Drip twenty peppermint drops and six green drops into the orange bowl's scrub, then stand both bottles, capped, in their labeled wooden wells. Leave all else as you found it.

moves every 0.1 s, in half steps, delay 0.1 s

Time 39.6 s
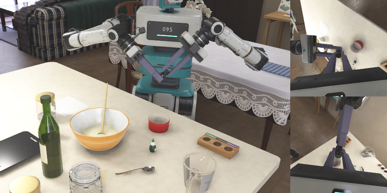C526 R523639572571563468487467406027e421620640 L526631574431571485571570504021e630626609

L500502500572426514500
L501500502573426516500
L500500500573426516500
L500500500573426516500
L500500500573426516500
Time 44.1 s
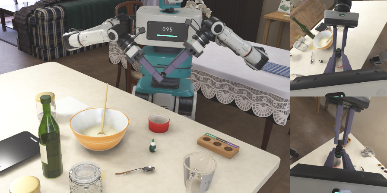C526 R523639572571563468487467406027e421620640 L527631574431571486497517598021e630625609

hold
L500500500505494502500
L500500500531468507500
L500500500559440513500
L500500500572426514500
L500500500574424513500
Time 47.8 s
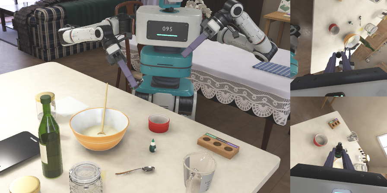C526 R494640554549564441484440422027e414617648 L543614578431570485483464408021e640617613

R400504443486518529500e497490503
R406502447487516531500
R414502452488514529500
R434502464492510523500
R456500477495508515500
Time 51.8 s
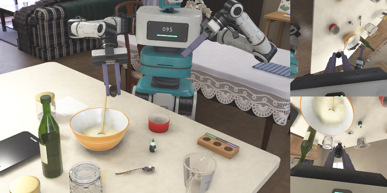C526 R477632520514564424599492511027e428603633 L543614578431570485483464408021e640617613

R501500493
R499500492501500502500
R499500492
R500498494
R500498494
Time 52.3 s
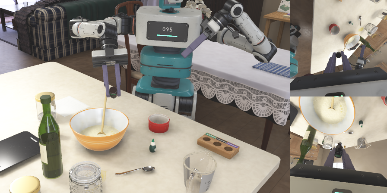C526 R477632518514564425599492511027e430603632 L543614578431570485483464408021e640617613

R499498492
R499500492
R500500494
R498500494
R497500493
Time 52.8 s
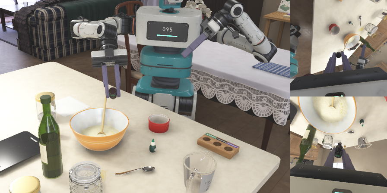C526 R477632516514564425599492512027e431603631 L543614578431570485483464408021e640617613

R497500493
R497500493
R498500494
R498500494
R497500493
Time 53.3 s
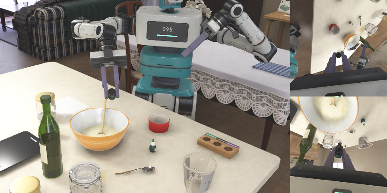C526 R476632514514564425599492511027e433603630 L543614578431570485483464408021e640617613

R497500493
R498498494
R495498493
R495498493
R496500495
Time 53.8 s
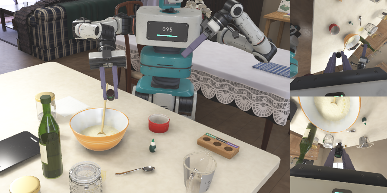C526 R475632512514564425599492511027e434603629 L543614578431570485483464408021e640617613

R496500495
R495500493
R497500493
R496500495
R494500496
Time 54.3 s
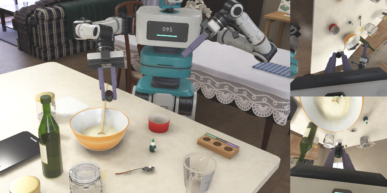C526 R474632510514564425599492512027e435604628 L543614578431570485483464408021e640617613

R494500496
R496500495
R495498493
R493498494
R494500496
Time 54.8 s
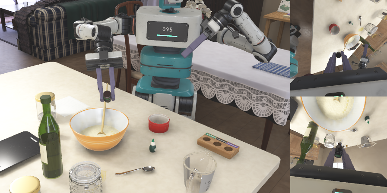C526 R473632509514564425599492512027e436604628 L543614578431570485483464408021e640617613

R494500496
R494500496
R494500496
R495500498
R495500498
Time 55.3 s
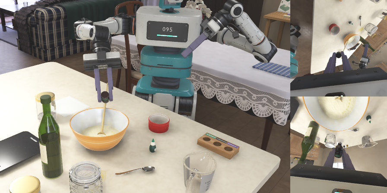C526 R471632508514564425599492512027e436604627 L543614578431570485483464408021e640617613

R492500497
R494500496
R494498496
R492498497
R490500497501506493500
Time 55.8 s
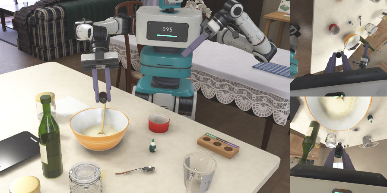C526 R469632507514564425599492511027e437604627 L543614578431570485483464408021e640617613

R476504499506530465500
R461510500511556435500
R457514504514566421500
R461518509513568419500
R468524513513568419500e472512517
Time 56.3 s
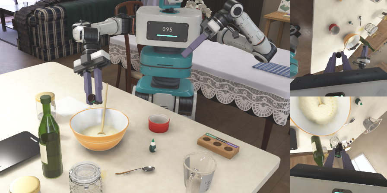C526 R461634507514564425580448470027e434606628 L543614578431570485483464408021e640617613

R474526517513568419500e471514520
R483528522515568419500
R490528523513562426500
R495514515507538454500
R500506504
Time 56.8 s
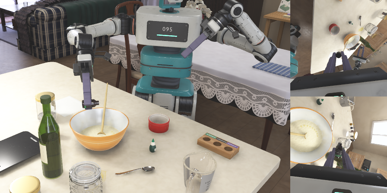C526 R455641512514564424499424435027e427611634 L543614578431570485483464408021e640617613

R502500499501502497500
hold
hold
hold
R502486488494470535500
R504474479489442569500
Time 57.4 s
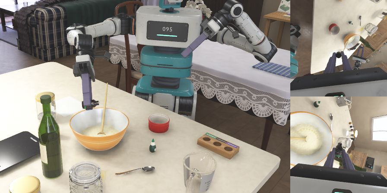C526 R456642512514564425495424435027e426612634 L543614578431570485483464408021e640617613

R511470478486432579500
R515472479485432581500
R519474482485432581500
R525478488485432581500
R529484493485432581500
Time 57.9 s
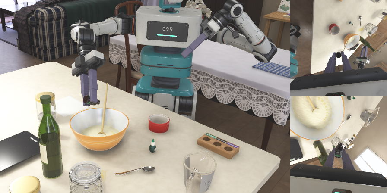C526 R459634507514565425578446468027e433606629 L543614578431570485483464408021e640617613

R526490496485436575500
R514494499491460547500
R500498500
R494500500
R492500501
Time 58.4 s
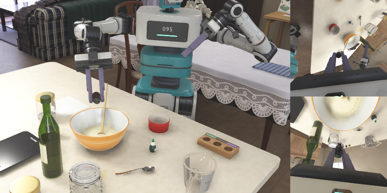C526 R464632505514564424599492511027e436604628 L543614578431570485483464408021e640617613

R492500501
R492500501
R492500501
R493500503
R493500503
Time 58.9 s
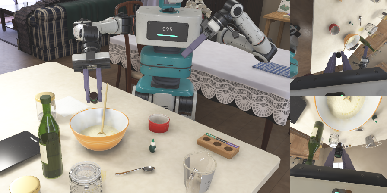C526 R462632506514564424599492511027e435604628 L543614578431570485483464408021e640617613

R493500503
R494500502
R494500502
R493500503
R493500503
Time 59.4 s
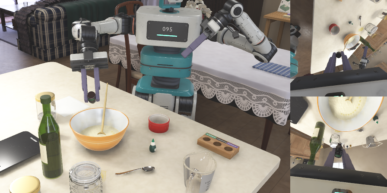C526 R460632506514564424599492511027e434604629 L543614578431570485483464408021e640617613

R493500503
R494500502
R494500502
R493498505
R493498505
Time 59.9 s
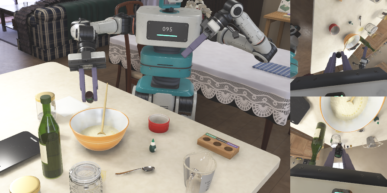C526 R458632507514564425599492511027e433605630 L543614578431570485483464408021e640617613

R495500504
R495500504
R493500503
R493500505
R493500505
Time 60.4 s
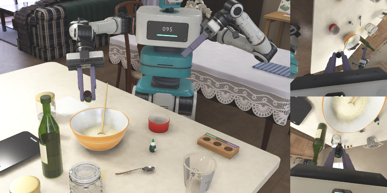C526 R456632508514564424599492511027e431605631 L543614578431570485483464408021e640617613

R495500504
R495500504
R496500506
R494498507
R494498507
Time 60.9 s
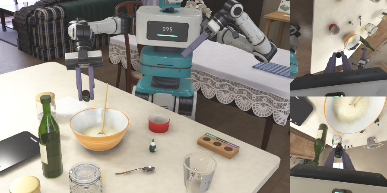C526 R455632509514564424599492511027e429605632 L543614578431570485483464408021e640617613

R496498506
R496500506
R496500506
R496500506
R496500506
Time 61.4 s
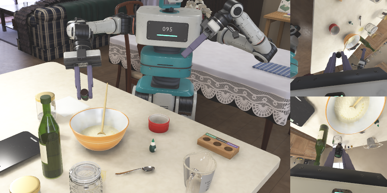C526 R453632511514564424599492511027e427605634 L543614578431570485483464408021e640617613

R496500506
R496500506
R497500508
R499500507
R496500506
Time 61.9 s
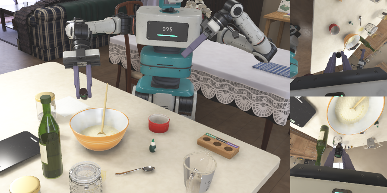C526 R452632513514564424599492511027e426605635 L543614578431570485483464408021e640617613

R496500506
R499500507
R499500507
R497500508
R497500508
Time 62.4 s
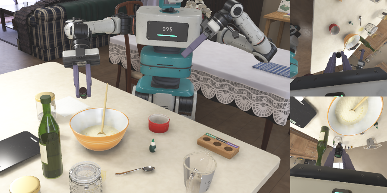C526 R451632515514564424599492511027e424605637 L543614578431570485483464408021e640617613

R499500507
R500500506
R500500506
R499500507
R497498508
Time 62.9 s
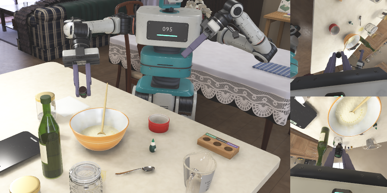C526 R451632517514564424599492511027e422606638 L543614578431570485483464408021e640617613

R499498509
R501500508
R500500506
R500500506
R501500508
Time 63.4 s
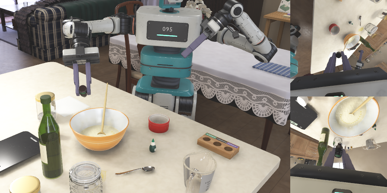C526 R451632519514564424599492511027e421606640 L543614578431570485483464408021e640617613

R499500509
R499500507
R503500507
R503500507
R501500508
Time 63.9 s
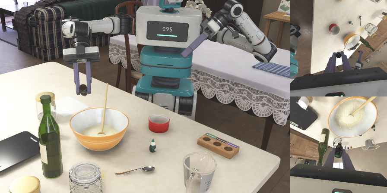C526 R451632521514564424599492511027e419606641 L543614578431570485483464408021e640617613

R500498506
R502498506
R500500506502504495500
R486504508506528465500
R471508509511554435500
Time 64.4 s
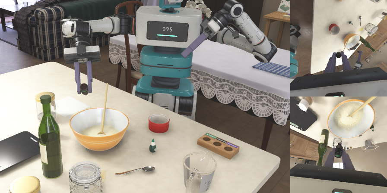C526 R451632523514564425599490510027e418606643 L543614578431570485483464408021e640617613

R466514511514566421500
R470520516515568419500
R476522520515568419500
R479526523515568419500
R486528525513568419500e479514528
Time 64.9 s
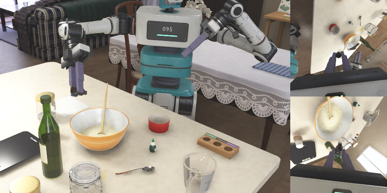C526 R443636527514564425558433454027e414610648 L543614578431570485483464408021e640617613

R493528525513564426500e484510526
R497518514510538455500
R500506504504512483500
R502500499501502497500
hold
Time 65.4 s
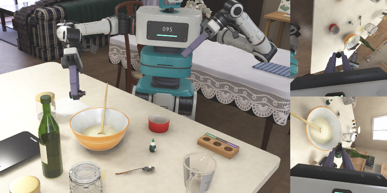C526 R441642531514564425495425434027e410613653 L543614578431570485483464408021e640617613

hold
hold
R503486490494472533500
R507474480486442568500
R515470479485432581500
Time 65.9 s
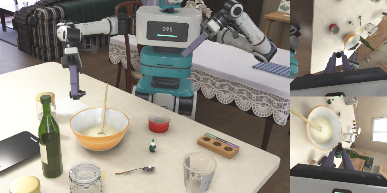C526 R441640530514564425508423436027e411612652 L543614578431570485483464408021e640617613

R521472483485432581500
R526476490487432581500
R534478493487432581500
R539484500485432581500
R540488503485436575500
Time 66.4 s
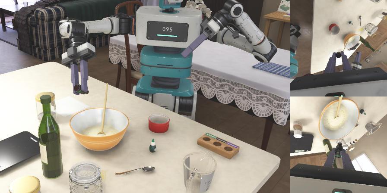C526 R448633526514565425588458480027e415608646 L543614578431570485483464408021e640617613

R526496507492462544500
R511498506497488514500
R505500507
R502500506501502497500
R493502505504518479500
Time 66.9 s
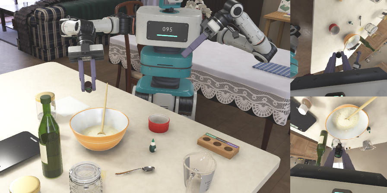C526 R454632528514564424599492511027e416606646 L543614578431570485483464408021e640617613

R485504506508536456500
R476510510511552435500e487508516
R472514511513564424500e486508519
R474520515514568421500
R480526519516568421500
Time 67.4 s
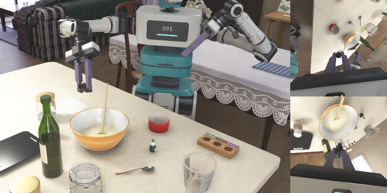C526 R449634530514564424582450473027e413608649 L543614578431570485483464408021e640617613

R483526522515568419500
R490528523515566423500
R495522519509550442500
R498512512507530463500
R500506504503514481500
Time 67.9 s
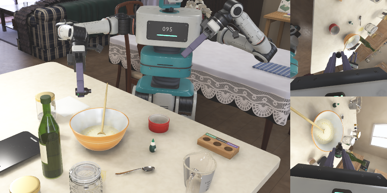C526 R445641535513564425505423436027e409613655 L543614578431570485483464408021e640617613

hold
hold
R501500502500500500500
hold
R500498500
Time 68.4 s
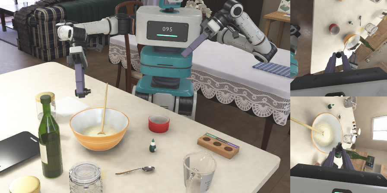C526 R445642536514564425495424435027e409614655 L543614578431570485483464408021e640617613

R504498500
R521498509502498495500
R544500519504494488500
R570498530505492481500
R591498539507488475500
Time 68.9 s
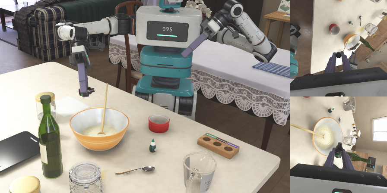C526 R450641538518565426493426433027e409614656 L543614578431570485483464408021e640617613

R601496544509486475500
R606496544511486474500e502496495
R607498546516486474500e507498486
R605496548516486476500e512504480
R605496548516484476500e515506477
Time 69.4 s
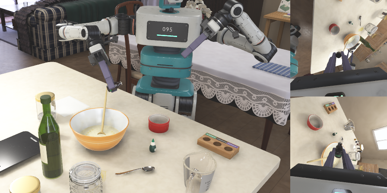C526 R478641550541565436484436425027e409614654 L543614578431570485483464408021e640617613

R604496549519486477500e515506477 L497502499
R604498549522486478500e522504468 L488514496
R603498547520486481500e523506467 L474528495
R598496547521486483500e528504463 L460538492
R591496545521488483500e529506465 L454544493
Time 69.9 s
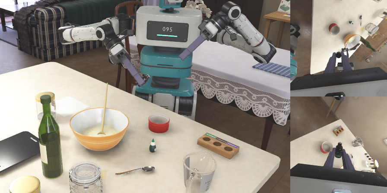C526 R507640564562564455484454413027e415616647 L541617577431571485483464408021e639618612

R569498533516490487500e522506474 L462540491
R545498521510492492500 L474528493
R522498511 L486514497
hold
hold
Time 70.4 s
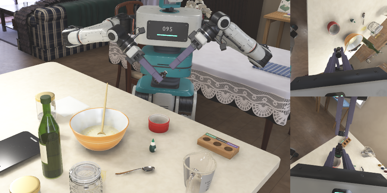C526 R523639572571563468487467406027e420617640 L532626575430570485483464408021e634622610

hold
hold
L491510499
L483518496
L481520497
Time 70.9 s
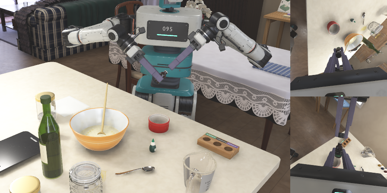C526 R523639572571563468487467406027e420617640 L530627575431570485483464408021e634623610

L484516498
L486514497
L488512496495504498500
L493510499469530493500
L497504499442558489500
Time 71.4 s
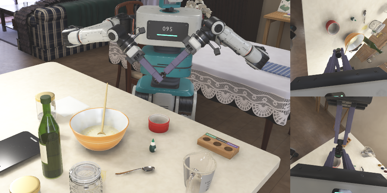C526 R523639572571563468487467406027e420617640 L526631574431571485479460411021e631624609

R501498502 L500500500429572485500
L500500500427574484500
L500500500427574484500
L500502500427574484500
L499502498428574486500
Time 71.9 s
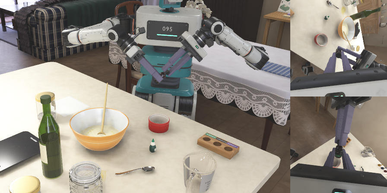C526 R523639572571563468487467406027e420617640 L526631574431571485431429484021e631625609

L499502498428574486500
L500500500427574484500
L500500500427574484500
L500500500427574484500
L499502498427574484500
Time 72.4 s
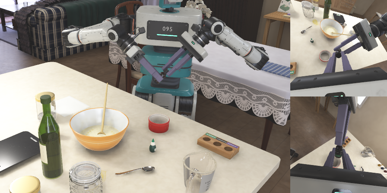C526 R523639572571563468487467406027e420617640 L526631574431571485445462574021e631625609

L499502498427574484500
L500502500428574486500
L500502500427574484500
L500500500427574484500
L497500499427574484500
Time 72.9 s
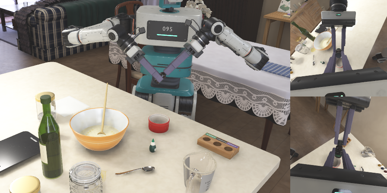C526 R523639572571563468487467406027e420617640 L526632574431571485510530595021e631625609

L497502499427574484500
L500502500427574484500
L500502500427574484500
L500500500427574484500
L500500500429574483500
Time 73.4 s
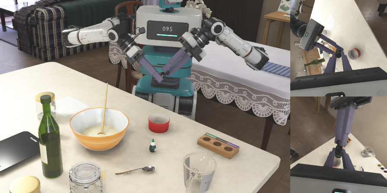C526 R523639572571563468487467406027e420617640 L526632574431570485566570527021e631625609

L498500501427574484500
L497502499427574484500
L500502500427574484500
L500502500432570486511
L500500500460544490500
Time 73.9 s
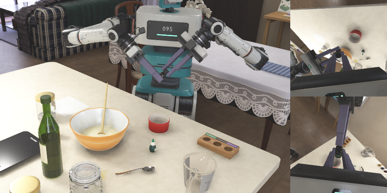C526 R523639572571563468487467406027e420617640 L526632574431570485561545435021e631625609

L500500500486514497500
L500502500497502499500
hold
hold
L500498500505494502500
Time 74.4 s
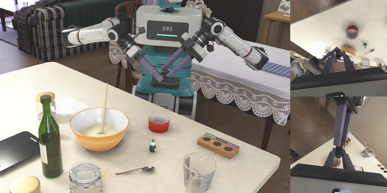C526 R523639572571563468487467406027e420617640 L526632574431571485553535423032e630625609

L500498500531468507500
L500500500559440513500
L500500500572428514500
L500500500574426513500
L500500500572424514500
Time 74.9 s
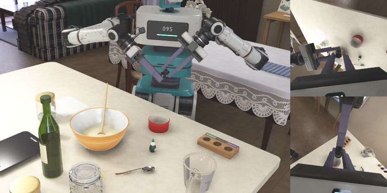C526 R523639572571563468487467406027e420617640 L526632574431571485572565475032e631625609

L500500500573424516500
L500500500573426516500
L500500500573426516500
L500500500573424516500
L500500500573424516500
